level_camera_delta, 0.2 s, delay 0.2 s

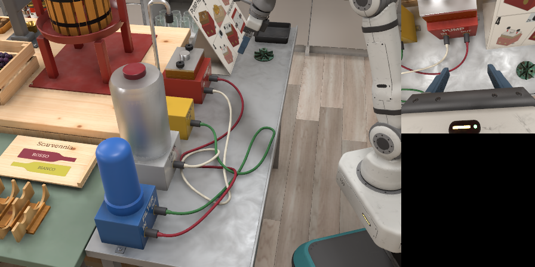R 103 813 1434, -36 93 10, 26 0 97, 80. Base. Camera 1846, -4 65 76, 100 6 0

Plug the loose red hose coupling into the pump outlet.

done
